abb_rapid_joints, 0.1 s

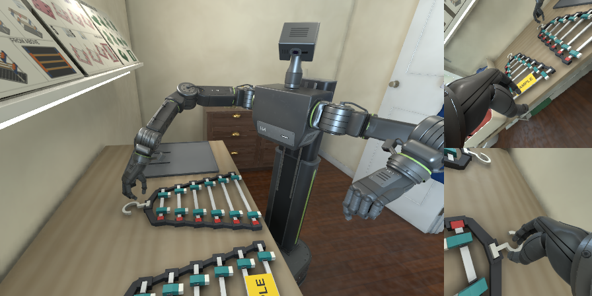R joints 96 27 -120 67 89 -39 42, 670 -152 58, -11 7 -99, 99 11 -11, 21, tips 13 22 105, 20 56 106, 5 56 106, -8 34 55, -18 33 50. L joints 100 104 -84 118 105 -69 -16, 382 414 223, 0 0 -100, -86 50 0, 14, tips 12 -21 105, 13 -58 105, 6 -36 62, -8 -34 55, -18 -33 50. Torso joints 691. Base. Camera 823 479 523, -59 -69 -42, -77 63 4
T_ROB_R: MoveAbsJ [96.3,26.5,-120.3,67.1,89.1,-39.2,42.4], vmax, fine, tool0;
T_ROB_R: g_MoveTo 21.5;
T_ROB_R: Set_thumb [12.8,21.9,104.9];
T_ROB_R: Set_index [19.5,55.6,105.5];
T_ROB_R: Set_middle [5.3,56.5,105.5];
T_ROB_R: Set_ring [-8.3,34.0,55.0];
T_ROB_R: Set_little [-17.7,33.0,49.8];
T_ROB_L: MoveAbsJ [99.7,104.4,-84.2,118.5,105.0,-68.7,-16.4], vmax, fine, tool0;
T_ROB_L: g_MoveTo 13.7;
T_ROB_L: Set_thumb [12.4,-20.8,104.6];
T_ROB_L: Set_index [12.9,-57.9,105.4];
T_ROB_L: Set_middle [5.6,-36.3,62.3];
T_ROB_L: Set_ring [-8.3,-33.5,55.4];
T_ROB_L: Set_little [-18.1,-33.2,49.7];
Set_torso [691.0];
Set_base [0.0,0.0,0.0];

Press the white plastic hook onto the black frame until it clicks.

T_ROB_R: MoveAbsJ [93.3,25.9,-118.8,62.3,92.4,-37.8,35.0], vmax, fine, tool0;
T_ROB_R: g_MoveTo 0.0;
T_ROB_R: Set_thumb [13.3,33.4,100.9];
T_ROB_R: Set_index [19.1,49.4,103.5];
T_ROB_R: Set_middle [5.3,50.5,103.0];
T_ROB_R: Set_ring [-8.4,34.0,54.0];
T_ROB_R: Set_little [-17.5,33.0,49.0];
T_ROB_L: MoveAbsJ [99.8,104.4,-84.0,118.4,105.1,-69.0,-16.3], vmax, fine, tool0;
T_ROB_L: Set_thumb [12.3,-20.4,104.5];
T_ROB_L: Set_index [12.9,-57.8,105.4];
T_ROB_L: Set_middle [5.6,-36.2,62.3];
T_ROB_L: Set_ring [-8.4,-33.6,55.9];
T_ROB_L: Set_little [-17.5,-33.2,49.2];
Set_torso [689.9];
Set_base [-0.1,0.1,0.0];
